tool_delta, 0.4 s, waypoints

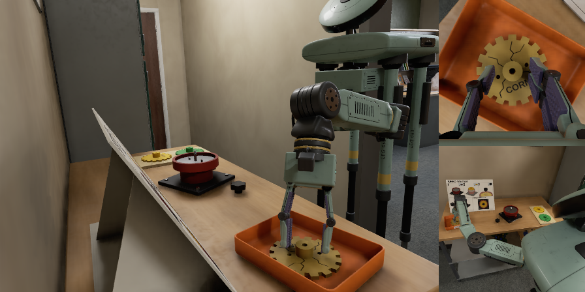R 135 281 471, -16 92 -37, -92 -1 39, 52. Camera 317, -1 22 97, 100 5 0

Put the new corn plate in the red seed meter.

R517511444499500504500
